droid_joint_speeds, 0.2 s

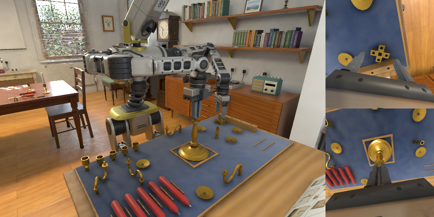R joints 93 2 -91 82 -87 89 -106, 420 66 1020, 0 0 -100, -10 100 0, 11. L joints 34 98 -63 123 -101 62 -90, 275 412 897, 0 0 -100, -87 50 0, 83. Torso joints 464. Base. Camera 941 -453 1316, -78 52 -35, 56 83 -1

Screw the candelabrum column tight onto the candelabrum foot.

[0.01, 0.00, -0.01, 0.00, 0.01, -0.01, 0.65, 1.00, 0.00, 0.00, 0.00, 0.00, 0.00, 0.00, 0.00, 0.25, 0.000, 0.000, 0.000, 0.00]
